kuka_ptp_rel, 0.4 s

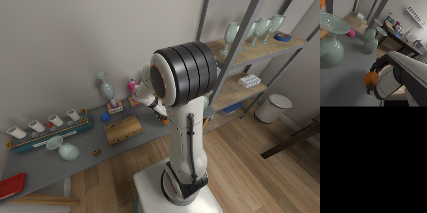R joints -1 11 130 -59 72 118, 428 -120 72, 0 1 -100, -36 -93 -1, 50, tips 21 31 176, 34 101 178, 8 103 177, -14 58 83, -30 58 75. Torso joints 460. Base. Camera 11 123 763, 58 -28 -76, -44 -90 0

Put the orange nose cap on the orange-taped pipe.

PTP_REL {A1 0.14, A2 -1.39, A3 -0.35, A4 -0.04, A5 1.61, A6 -1.86}
GRIP(35.3)
SET_ring({ring_x -0.7, ring_y 2.0, ring_z -2.3})
SET_little({little_x -0.7, little_y 1.3, little_z -1.5})
